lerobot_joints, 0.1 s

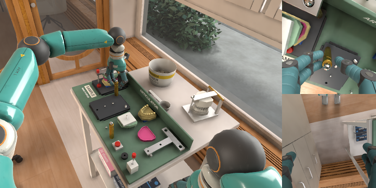R joints 123 52 -73 100 112 -96 -12, 436 -55 1081, 0 0 -100, 0 100 0, 126, tips 0 -75 146, 12 74 147, -12 74 147. L joints 88 95 -73 69 -77 87 -64, 482 580 958, 0 0 -100, 50 -87 0, 21, tips 0 20 145, 12 -19 146, -12 -19 146. Torso joints 437. Camera 238 -143 1553, 35 68 -65, 91 -40 7
{"right_j1.pos": 123.4, "right_j2.pos": 51.6, "right_j3.pos": -72.9, "right_j4.pos": 100.4, "right_j5.pos": 112.0, "right_j6.pos": -96.4, "right_j7.pos": -12.0, "right_grip.pos": 100, "right_thumb_x.pos": 0.0, "right_thumb_y.pos": -74.9, "right_thumb_z.pos": 145.6, "right_index_x.pos": 11.5, "right_index_y.pos": 73.6, "right_index_z.pos": 146.7, "right_middle_x.pos": -11.5, "right_middle_y.pos": 73.6, "right_middle_z.pos": 146.7, "left_j1.pos": 88.2, "left_j2.pos": 94.7, "left_j3.pos": -73.4, "left_j4.pos": 69.5, "left_j5.pos": -76.6, "left_j6.pos": 87.0, "left_j7.pos": -64.3, "left_grip.pos": 17, "left_thumb_x.pos": 0.0, "left_thumb_y.pos": 19.6, "left_thumb_z.pos": 145.4, "left_index_x.pos": 11.5, "left_index_y.pos": -18.7, "left_index_z.pos": 146.3, "left_middle_x.pos": -11.5, "left_middle_y.pos": -18.6, "left_middle_z.pos": 146.2, "t1.pos": 437.5}

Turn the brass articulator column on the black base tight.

{"right_j1.pos": 122.9, "right_j2.pos": 51.4, "right_j3.pos": -73.1, "right_j4.pos": 100.2, "right_j5.pos": 111.9, "right_j6.pos": -96.1, "right_j7.pos": -12.3, "right_grip.pos": 100, "right_thumb_x.pos": 0.0, "right_thumb_y.pos": -74.9, "right_thumb_z.pos": 145.6, "right_index_x.pos": 11.5, "right_index_y.pos": 73.6, "right_index_z.pos": 146.8, "right_middle_x.pos": -11.5, "right_middle_y.pos": 73.6, "right_middle_z.pos": 146.8, "left_j1.pos": 88.1, "left_j2.pos": 93.9, "left_j3.pos": -73.8, "left_j4.pos": 68.4, "left_j5.pos": -76.7, "left_j6.pos": 86.9, "left_j7.pos": -34.8, "left_grip.pos": 17, "left_thumb_x.pos": 0.0, "left_thumb_y.pos": 19.5, "left_thumb_z.pos": 145.6, "left_index_x.pos": 11.5, "left_index_y.pos": -18.7, "left_index_z.pos": 146.4, "left_middle_x.pos": -11.5, "left_middle_y.pos": -19.0, "left_middle_z.pos": 146.3, "t1.pos": 439.2}
